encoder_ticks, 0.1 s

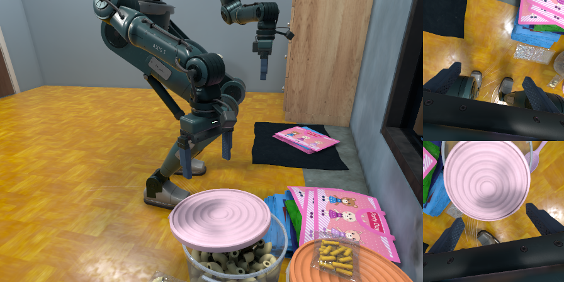R joints -21 19 23 81 27 -70 8, 203 -463 387, 0 1 -100, -57 -82 -1, 110. L joints 16 19 -60 101 23 -92 60, 300 61 494, 0 0 -100, 0 -100 0, 110. Torso joints 218. Camera 336 -1003 690, -20 89 -41, 98 21 -2
1804,2264,2307,2975,2357,1250,2144,110,2228,2270,1369,3197,2315,1002,2727,110,218

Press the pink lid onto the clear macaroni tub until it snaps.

1849,2244,2313,2936,2325,1251,2214,110,2227,2298,1384,3224,2330,994,2717,110,218
